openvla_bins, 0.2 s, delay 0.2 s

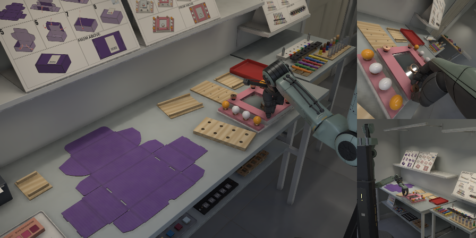R 359 -31 1372, 2 82 57, 40 -53 75, 18, tips 15 37 148, 32 72 150, 8 75 150, -13 52 67. Base. Camera 1623, -2 -82 -57

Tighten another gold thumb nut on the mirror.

128 128 128 128 128 128 69 129 122 128 128 135 127 128 134 129 128 128 130 128 128 128
